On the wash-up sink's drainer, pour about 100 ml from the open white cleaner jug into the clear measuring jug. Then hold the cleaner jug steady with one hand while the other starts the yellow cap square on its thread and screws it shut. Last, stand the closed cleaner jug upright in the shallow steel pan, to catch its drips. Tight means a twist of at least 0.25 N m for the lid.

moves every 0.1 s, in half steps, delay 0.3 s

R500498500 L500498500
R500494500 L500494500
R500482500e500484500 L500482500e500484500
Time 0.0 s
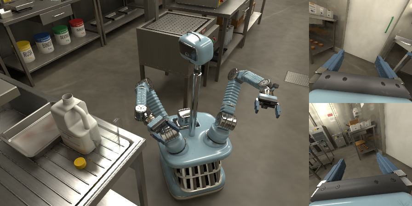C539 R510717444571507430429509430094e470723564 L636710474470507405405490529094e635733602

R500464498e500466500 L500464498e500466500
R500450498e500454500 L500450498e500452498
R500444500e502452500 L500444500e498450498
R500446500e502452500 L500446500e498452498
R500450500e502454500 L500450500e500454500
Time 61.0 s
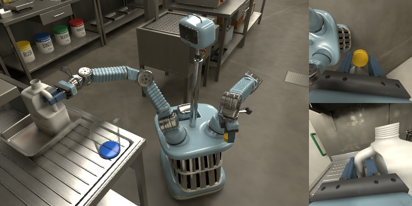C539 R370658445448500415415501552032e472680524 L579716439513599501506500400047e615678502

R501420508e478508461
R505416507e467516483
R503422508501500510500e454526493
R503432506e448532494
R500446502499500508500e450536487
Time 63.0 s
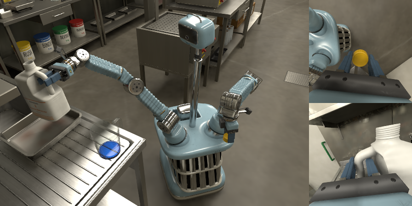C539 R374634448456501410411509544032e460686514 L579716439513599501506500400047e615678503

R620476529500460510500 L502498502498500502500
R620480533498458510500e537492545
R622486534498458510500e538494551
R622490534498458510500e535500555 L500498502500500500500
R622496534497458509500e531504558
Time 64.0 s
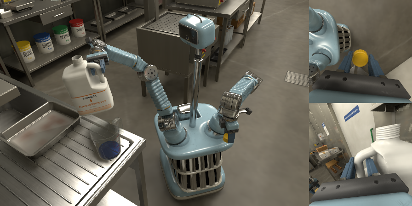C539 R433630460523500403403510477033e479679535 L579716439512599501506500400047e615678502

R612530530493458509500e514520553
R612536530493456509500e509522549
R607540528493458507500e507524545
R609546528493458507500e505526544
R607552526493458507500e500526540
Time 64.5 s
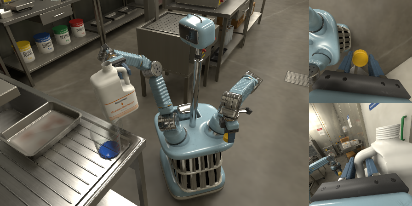C539 R461639465556500417417508444033e485682549 L579716439512599501506500400047e615678503

R603556523493458505500e493524533
R598562520491458505500e488522528
R596566518491458505500e483520521
R593570514490460503500e478518513
R591574513492460501500e475514506
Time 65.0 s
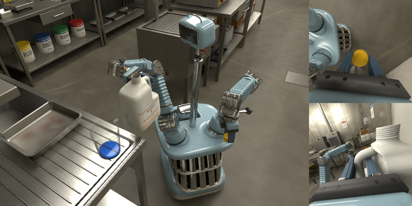C539 R485653469580500440440508421033e486688559 L579716439512599501506500400047e615678502

R584576510490462501500e471508494
R580576508490462503500
R578580505490462501500
R575582501492464501500
R572586497492464499500
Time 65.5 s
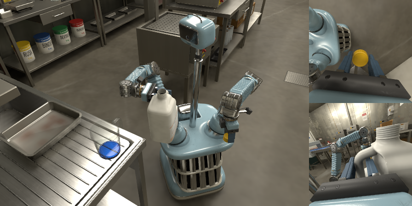C539 R508673471595500470470506405033e481691561 L579716439512599501506500400047e615678502

R566584496490466500500
R564586493490466500500
R561586491492468499500
R559588487491468497500
R554588484491470497500
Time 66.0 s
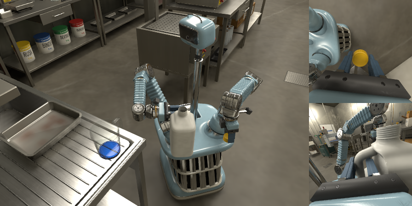C539 R529699469600500504504503400033e473687548 L579716439512599501506500400047e615678503

R552590480491470497500
R551590478493470497500
R549590476493470497500
R549588475491472497500
R557576477491480495500
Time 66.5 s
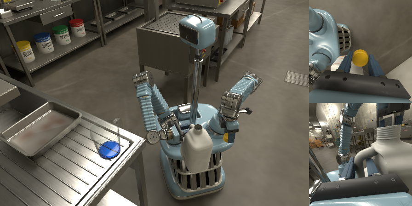C539 R543725463595500531531501405033e474678514 L579716439512599501506500400047e615678503

R570562483493488495500
R586540491493494495500
R592522494
R583506498
R563498499
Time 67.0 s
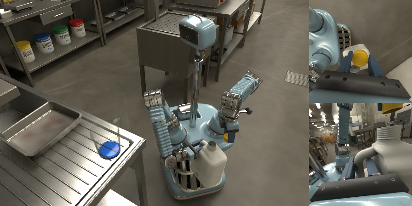C539 R558747457588500548548500412033e489682476 L579716439512599501506500400047e615678503

R536490501
hold
hold
R496486503493500495500
R498488502
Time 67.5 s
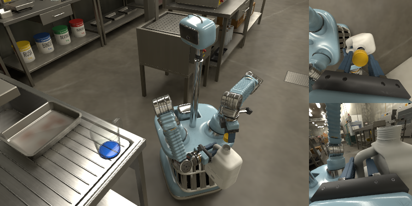C539 R575751455587500548548500413034e499685467 L579716439512599501506500400047e615678503

hold
L500500502
L502514500502500500500
L504532499504500499500
L504550499506500501500
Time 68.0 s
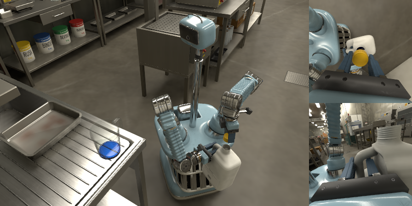C539 R574750456588501548548500412034e499685468 L579716439512599501506500400047e615678503

L504554499504500501500
L502542500502500502500
L502524502
L500510502
hold
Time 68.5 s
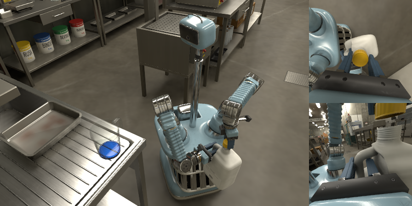C539 R574750456587501548548500413034e499685468 L580727438512599505506504400047e617679502

hold
hold
L500500502
L500504502
L502508502
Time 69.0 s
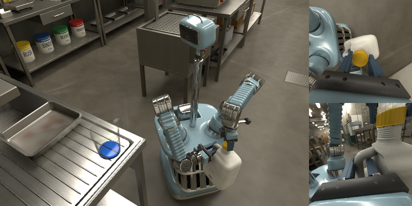C539 R574750456587501548548500413034e499685468 L580729438512599505506504400047e617679502

L502512502
hold
hold
L501506504
hold
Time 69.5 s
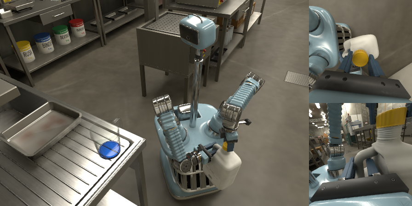C539 R574751456587501549549501413034e499685467 L580730438511599505506504400047e618679502

hold
L503498504
L505490503
hold
L502498502
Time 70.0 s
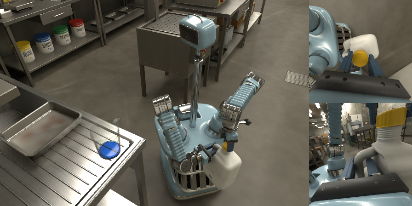C539 R574751456587501549549501413034e499685467 L580730438511599505506504400047e618679502

L500504502
L500506502
hold
hold
hold
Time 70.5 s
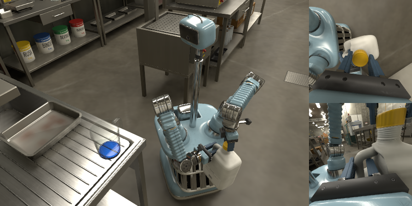C539 R574751456587501549549501413034e499685468 L580730438511599505506504400047e618679502

L500500502
L498496502
hold
R500490502491500493500 L498500502
L498502502
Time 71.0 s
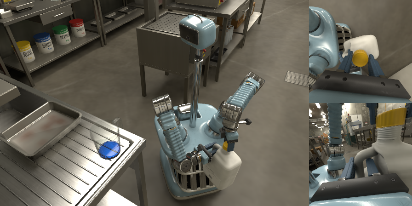C539 R574751456587501548548501413034e499685467 L580730438511599505506504400047e618679502

L496502503
L496502503
L498504502
R502488502
hold
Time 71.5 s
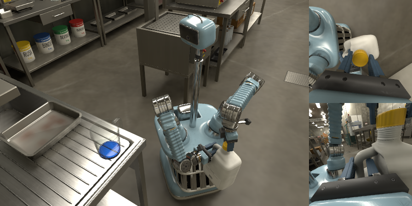C539 R574751456588500548548500412034e499685467 L580730438512599505506504400047e617679502

hold
L498494502
L498488502
hold
L500496502
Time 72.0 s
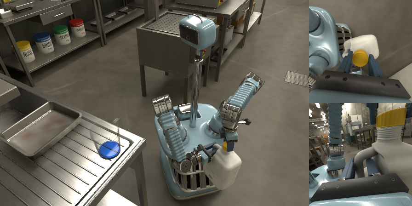C539 R574751456588500548548500412034e499685467 L580730438512599505506504400047e617679502

L500502502
L500504502
L501504504
L501504504
L500504502
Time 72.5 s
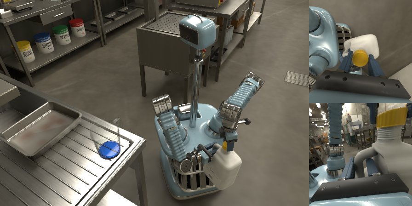C539 R574750456588501548548499413034e499685467 L579729438512599505506504400047e617679502

hold
hold
hold
L501502504
L501508504500502500500
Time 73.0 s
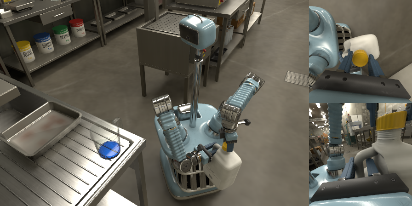C539 R574750455588500548548499412034e499685467 L579731438512599505506504400047e617679501

L500512502500514500500
L500512502500532500500
L500508500498562502500
L500502500499588504500
L498500500499604504500
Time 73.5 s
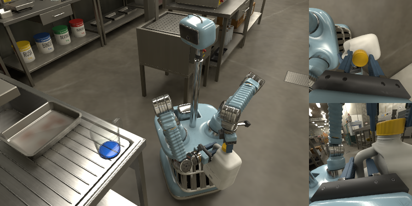C539 R574750456587501549549499413034e499685467 L579733438512599505503504400047e618679502

R500488502491500491500 L498498500499608504500
L498498500501606504500
R500488502491500493500 L498500500501606504500
L498500500501608504500
L496500503501608504500
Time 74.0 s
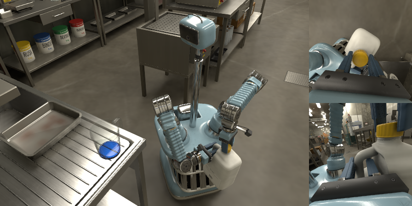C539 R574751456587500548548499413034e499685467 L579734437508600495428502431047e622679504

L496500503501606504500
L496500503499606504500
L499500504499606504500
L499500504498606502500
L499500504498608502500
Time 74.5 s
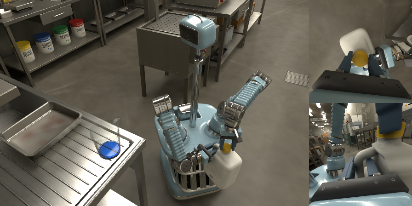C539 R574750456587500548548499413034e499685467 L578734437497600492401498517047e628679506

L499500504498606502500
L501500504498608502500
L501502506498606502500
L503502504496606503500
L503500504496608503500
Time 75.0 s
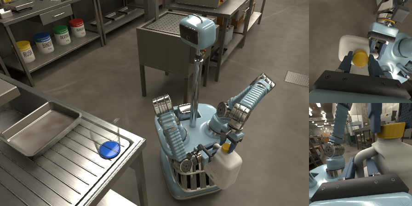C539 R574750456588500548548498412034e499685467 L577734438488599498447495585047e632682503

L503500504496606503500
L503500506498604502500
L503500506498606502500
L503500504499604504500
L505500503501584504500
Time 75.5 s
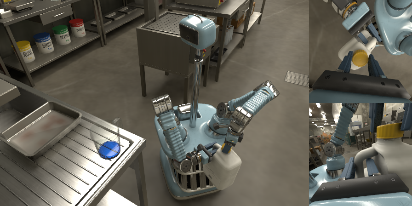C539 R574750456588500548548499412034e499685467 L577734439488599510546496589047e635688494

L505500503500566502500
R500490502 L503498504500554500500
L503498504500550500500
L503500504500542500500
L503500504500534500500
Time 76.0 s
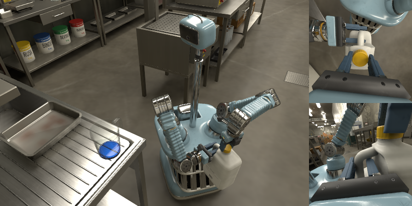C539 R574750456588500548548499412034e499685467 L578734439494599515592499538047e636694486

hold
L503498504502510498500
L503498504502504498500
hold
hold
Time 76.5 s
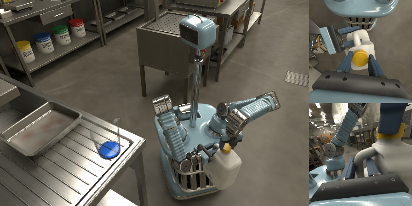C539 R574750456588499548548499412034e499685467 L578734439497599516600501508047e636696483

L503498504502510498500
L503498504502520498500
L503500504502524498500
L503500504501522496500
L503498504501516496500
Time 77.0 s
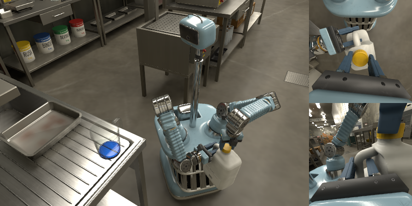C539 R574750456588499548548499412034e499685467 L578734439497599516600502504047e636696483

hold
hold
L503500504
L503500504499504496519
hold
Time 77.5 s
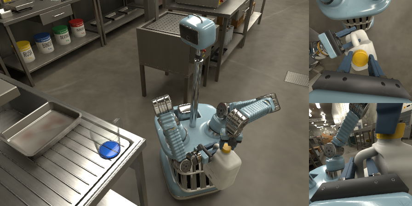C539 R574750456588499547547498412034e499685467 L578734439499599516600502493047e636697481

hold
hold
hold
hold
hold
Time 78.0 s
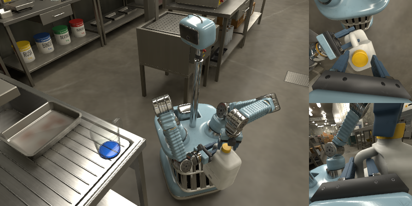C539 R574750456587500548548498413034e499685467 L579734439500599516600501491066e636697481

hold
L498496502
hold
hold
hold
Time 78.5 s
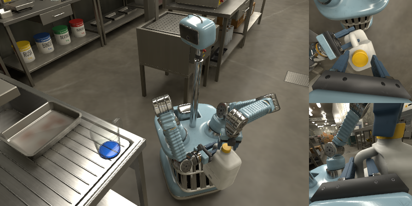C539 R574750456588500548548498413034e499685467 L578734439501599516600501491066e636697481

L500478502
L505458503
L520446511
R498488502 L541446518
R490468503493506495500 L567462526
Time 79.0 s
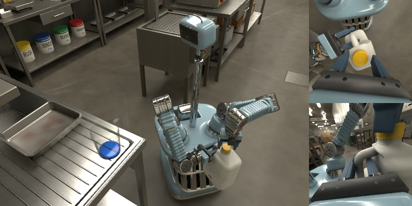C539 R574750456588500548548498413034e499685467 L578732439501599516600501491066e635697481

R480444503493512495500 L588480533
R468414505493520495500 L597492540
R460398504493526495500 L597492538
R452390505493528495500 L580494533
R446392506493528495500 L560494523
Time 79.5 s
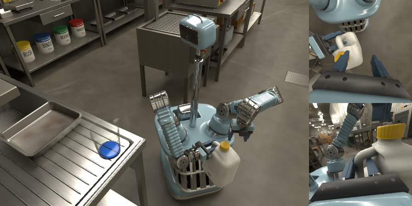C539 R572746456589500545545499411034e495682472 L591723444500599516600501491066e641693490

R445390508491528495500 L532496513
R443392511491530495500 L513496506
R441392511491530495500
R439396513491530495500 L500498502
R435396514490530498500
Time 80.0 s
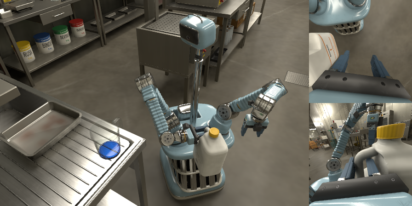C539 R559719457598500520520501402034e477677506 L609722450500599516600501491066e651691503

R433398514490530498500
R429398515490530498500
R429402515490532500500
R425404515488532500500
R423406515488532500500
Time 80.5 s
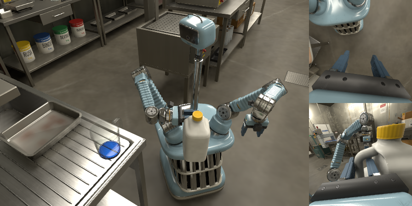C539 R542695460600500494494502400034e468686540 L609723450501599516600501491066e651691503

R419408516490532501500
R419412516490532501500
R417414514490534501500
R415416513490534501500
R411418511490534503500
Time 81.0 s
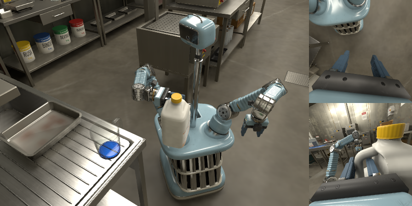C539 R522674464594502466466502406034e474694560 L609723450501599516600501491066e651691503

R407420512490536503500
R404424510490536503500
R402424511490536503500
R400430507491536505500
R396432505493538505500
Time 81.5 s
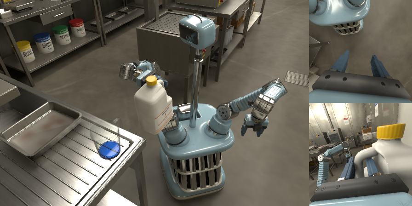C539 R499655468579502439439501421034e483694566 L609723450501599516600501491066e651691503

R393436504493538505500
R391438502493538505500
R387442499493538507500
R386448497493538507500
R384452493493538507500
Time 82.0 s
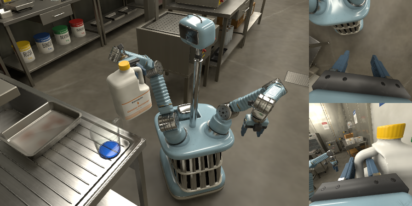C539 R473640470556502417417501444034e486689561 L609723450501599516600501491066e651691503

R381458491495540507500
R381464485495540505500
R380470484495540507500
R380478480497538507500
R379482476497538507500
